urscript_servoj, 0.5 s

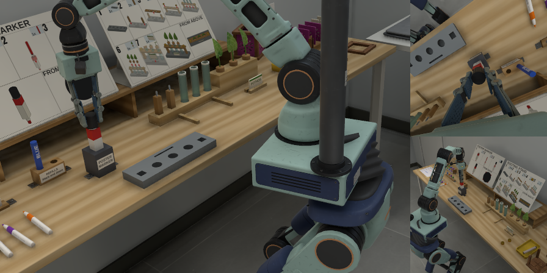R joints -4 36 22 80 -14 67 -123, 564 170 950, -1 -1 -100, 49 87 -2, 31. Torso joints 290. Base. Camera -404 1167 1572, 47 -75 -47, -87 -49 -8
servoj([-0.0670, 0.6243, 0.3767, 1.3989, -0.2463, 1.1767, -2.1539])
rq_move(198)
set_torso([0.290])
set_base([0.000, 0.000, 0.0000])

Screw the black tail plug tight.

servoj([-0.1480, 0.6099, 0.2493, 1.3974, -0.1647, 1.1680, -1.6031])
rq_move(218)
